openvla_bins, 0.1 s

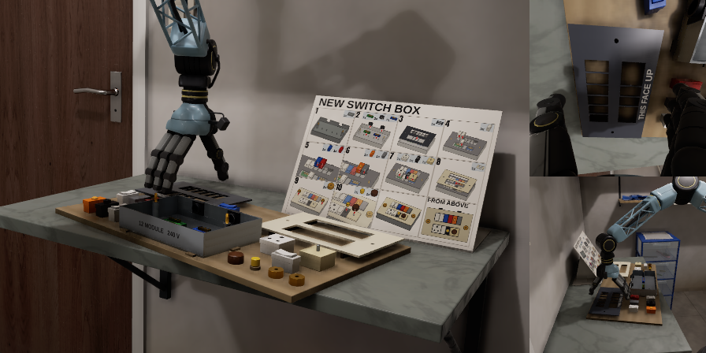R -168 5 1466, -6 98 19, -66 10 -74, 152, tips 0 -101 171, 30 99 174, 0 98 174, -30 98 173. Camera 374, 4 -98 -20

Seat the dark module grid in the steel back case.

128 130 129 128 128 128 255 128 128 128 128 128 128 128 128 128 128 128 128
